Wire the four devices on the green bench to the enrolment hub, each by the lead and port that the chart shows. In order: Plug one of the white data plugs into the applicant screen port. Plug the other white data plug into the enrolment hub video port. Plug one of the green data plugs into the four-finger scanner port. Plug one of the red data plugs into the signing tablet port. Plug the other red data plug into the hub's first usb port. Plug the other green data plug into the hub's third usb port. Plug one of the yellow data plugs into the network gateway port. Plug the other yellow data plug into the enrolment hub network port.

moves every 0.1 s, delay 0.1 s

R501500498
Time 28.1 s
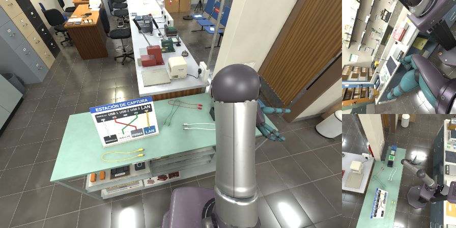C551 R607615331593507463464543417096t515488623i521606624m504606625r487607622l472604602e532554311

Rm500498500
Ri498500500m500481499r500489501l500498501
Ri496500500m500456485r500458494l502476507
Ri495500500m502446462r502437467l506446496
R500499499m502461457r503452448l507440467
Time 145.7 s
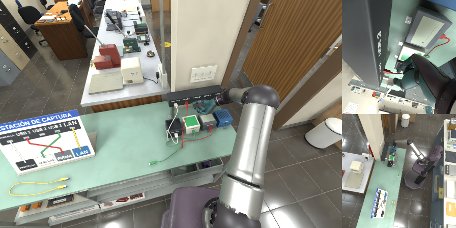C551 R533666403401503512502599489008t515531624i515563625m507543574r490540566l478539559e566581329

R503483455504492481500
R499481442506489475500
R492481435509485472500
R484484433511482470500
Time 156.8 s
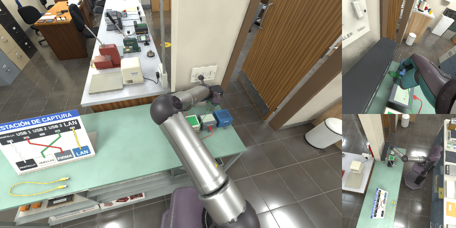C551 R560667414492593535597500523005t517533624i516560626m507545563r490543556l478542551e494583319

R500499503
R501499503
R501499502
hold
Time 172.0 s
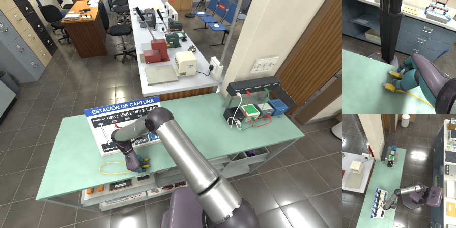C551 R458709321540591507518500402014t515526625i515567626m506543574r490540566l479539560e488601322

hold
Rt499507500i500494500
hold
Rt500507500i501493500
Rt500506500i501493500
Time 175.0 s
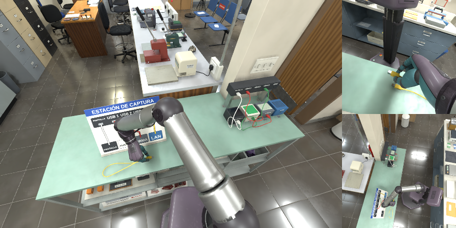C551 R464693328540591507517500402001t516535625i516558626m506545563r490542556l478542551e496590323

B501498500
B503493500
B506486500
R503499499 B509479500
B512471499
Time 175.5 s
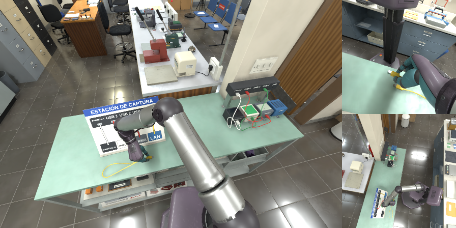C551 R464693328540591507517500402001t516535625i516558626m506545563r490542556l478542551e498590324

B515464499
B518458500
B521453500
B523448499
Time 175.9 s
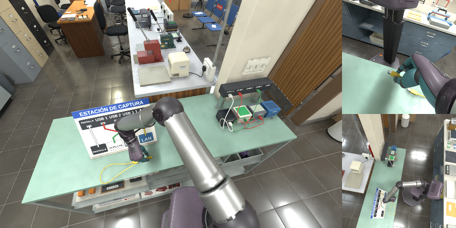C551 R465693328540591507517500402001t516535625i516558626m506545563r490542556l478542551e496590324

B525443499
B526439499
B527436499
B528434499
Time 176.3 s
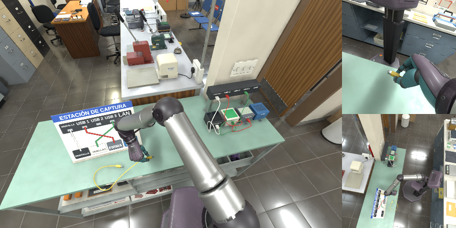C551 R464693328540591507517500402001t516535625i516558626m506545563r490542556l478542551e496590323

B529433499
B530433499
B530433499
B529434500
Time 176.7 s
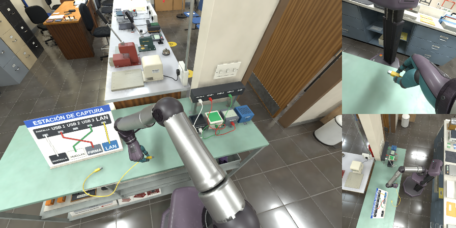C551 R464693328540591507517500402001t516535625i516558626m506545563r490542556l478542551e496590323

B527436500
B526439499
Rt501517494i503483493r500501500 B525442499
B523447499
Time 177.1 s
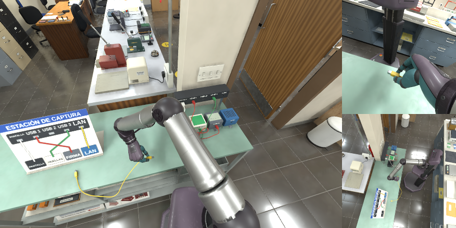C551 R464693327540591507517500402001t516535625i516558626m506545563r490542556l478542551e495590323

B521452499
B519458499
B516464500
B513470500
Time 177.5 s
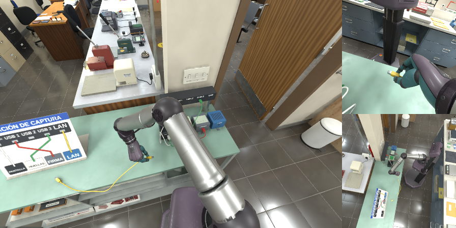C551 R464694327540591507517500402001t515535625i516558625m506545563r490543556l478542551e495590323

B509477500
B506485500
B503492500
hold
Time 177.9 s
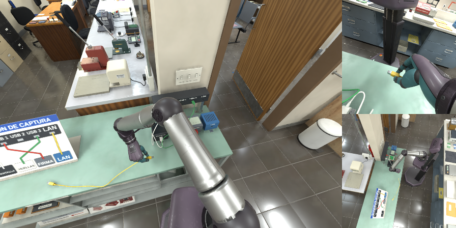C551 R463694327540591507517500402001t516535625i516558625m506545563r490543556l478542551e495590323

hold
hold
hold
R504499499500499500500
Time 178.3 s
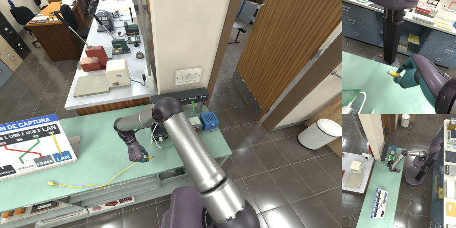C551 R464694327540591507517500402001t516535625i516558625m506545563r490543556l478542551e496590323

R515498501500493500500
R529497504500486500500
R548495508500477500500
R561494510500471500500
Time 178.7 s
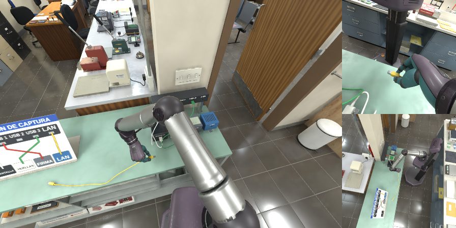C551 R468693328540591510524500403001t515535625i516558625m506545563r490543556l478542551e497588323

R570493512500467500500
R573493512500465500500t502521492i504480492
R574492513501464500500t502524490i504476489
R572492512502464502500t503527488i503473487
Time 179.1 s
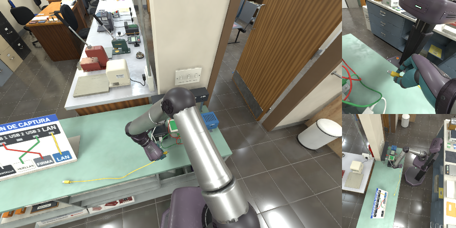C551 R489692333533591523557500418001t515536624i518558626m506545563r490543556l478542551e505577322

R566491509505466507500t506530486i501470484
R560491506508469514500t509532484i504467481
R557491504511474523500t510534483i506466481
R559493504512480529500
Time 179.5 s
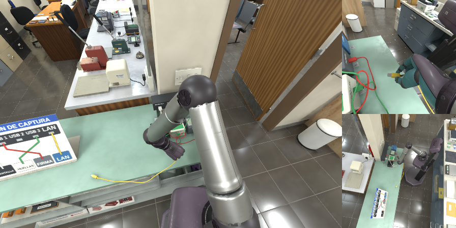C551 R511689338514591538584509447000t511537624i516557625m506545563r490543556l478542551e516563316

R562497506511489534500t511534483
R564500508509496537500
R564504511508502539500
R564507513507504540500e552500498
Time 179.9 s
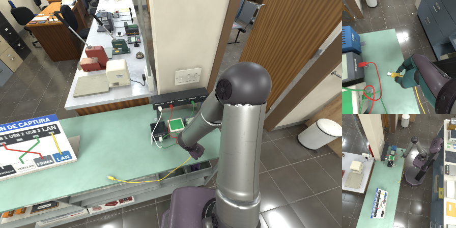C551 R530688342473583549582546465000t513536624i516557625m506545563r490543556l478542551e536549306

R564510517507504540500e554515512
R564512522508501539500
R562514526509494537500
R560516528510487535500
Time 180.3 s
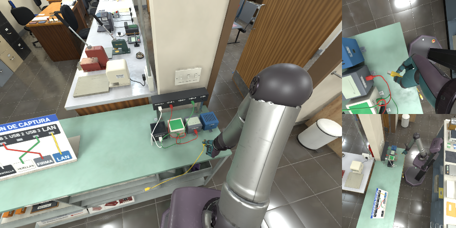C551 R549690349442559556550580468000t516536624i516557625m506545563r490543556l478542551e555552308

R554518530511479531500
R546518531510474526500
R536517531509471521500
R526515530508471516500
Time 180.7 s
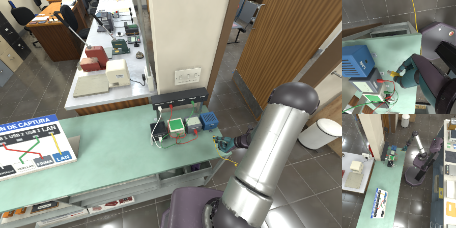C551 R566695359415525546520597484000t516536624i516557625m506545563r490543556l478542551e578572317

R514513531506477511500
R504512532504485506500
R497510532502493503500
R494508528
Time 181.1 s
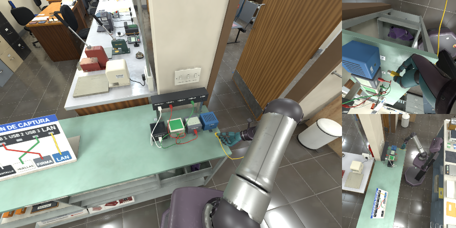C551 R572699368402509520508600495000t517536624i516557625m506545563r490543556l478542551e586591323

R495505519t504528487i505473486r500500499l500500499
Rt502520492i503480492m500501499r500501498
Rt502516494i502484494r500501499
hold
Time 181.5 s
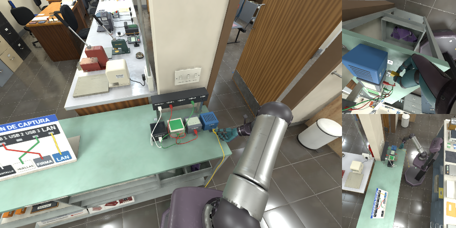C551 R571701376402508518507600496001t517536624i516558626m506546562r490543555l478542550e585597326

Ri503483493
hold
hold
hold
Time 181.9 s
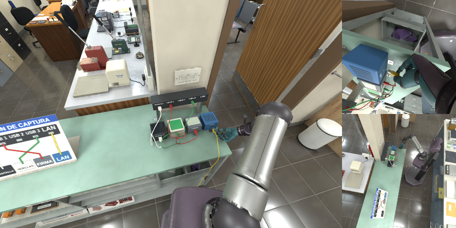C551 R571701376402508518507600496001t517536624i516558626m506546562r490544555l478542550e585597326

hold
R499499499
hold
hold
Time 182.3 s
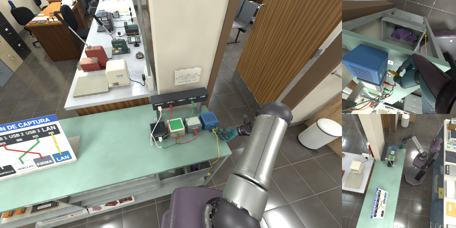C551 R571701376402508518507600496001t517536624i516558626m506546562r490544555l478542550e585597326

Rt500516494m500499501l501500501
hold
hold
hold
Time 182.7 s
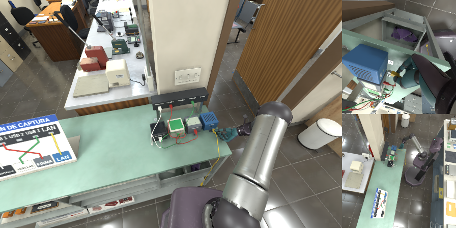C551 R571701376402508518507600496001t516536624i516558625m506545563r490544555l478542551e585597326

hold
hold
hold
hold
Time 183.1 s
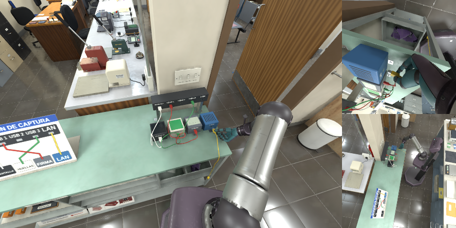C551 R571701376402508518507600496001t516536624i516558625m506545563r490544555l478542551e585597326

hold
hold
hold
hold
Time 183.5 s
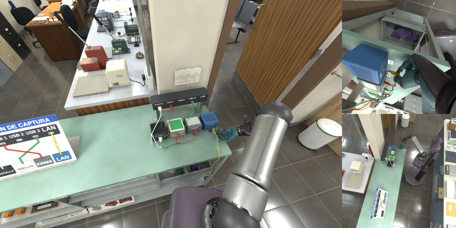C551 R571701376402508518507600496001t516536624i516558625m506545563r490544555l478542551e585597326

hold
hold
hold
hold
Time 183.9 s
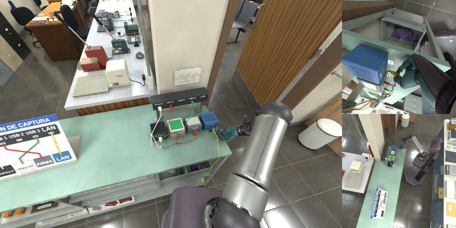C551 R571701376402508518507600496001t516536624i516558625m506545563r490544555l478542551e585597326

hold
hold
hold
hold
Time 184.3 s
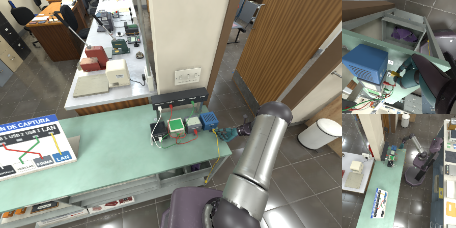C551 R571701376402508518507600496001t516536624i516558625m506545563r490544555l478542551e585597326

hold
hold
hold
hold
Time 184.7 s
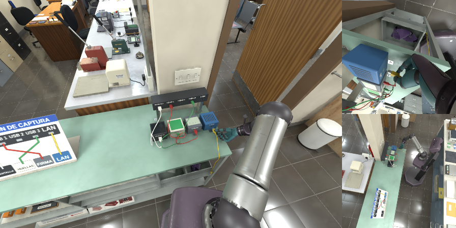C551 R571701376402508518507600496001t516536624i516558625m506545563r490544555l478542551e585597326

hold
hold
Rt500516495i503482493
hold
